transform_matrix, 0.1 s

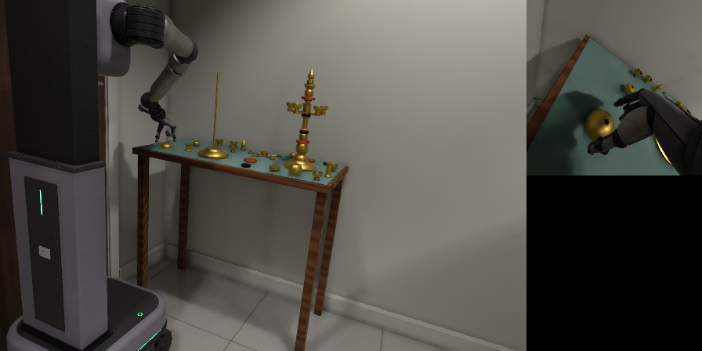R 498 85 798, 6 12 -99, 90 -44 0, 51, tips 13 -4 105, 13 82 105, 5 36 62, -8 34 55. Base. Camera -802 -899 1089, 90 35 -25, 38 -92 10
matrix: 0.432 0.900 0.058 0.498 0.892 -0.436 0.117 0.085 0.131 0.001 -0.991 0.798; gripper: 0.051; thumb: 0.013 -0.004 0.105; index: 0.013 0.082 0.105; middle: 0.005 0.036 0.062; ring: -0.008 0.034 0.055
base: 0.000 0.000 0.000

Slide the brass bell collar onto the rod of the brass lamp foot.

matrix: 0.426 0.903 0.051 0.497 0.897 -0.429 0.109 0.084 0.120 0.000 -0.993 0.794; thumb: 0.014 -0.004 0.105
